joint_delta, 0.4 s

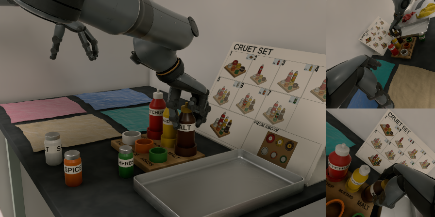R joints 40 54 -53 82 -139 47 -135, 620 -212 102, 0 0 -100, 100 -1 0, 38, tips 17 18 123, 26 73 125, 6 72 124, -14 43 56. L joints 10 65 -32 135 42 -58 24, 474 170 225, 2 0 -100, -82 58 -1, 96, tips 17 13 122, 29 -106 123, 6 -107 125, -18 -107 121. Torso joints 789. Base. Camera 107 -919 390, 51 81 -28, 85 -53 1

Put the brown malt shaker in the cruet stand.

R500500500501500501500505t501497500i500504500m500502500r500500500 B500500500
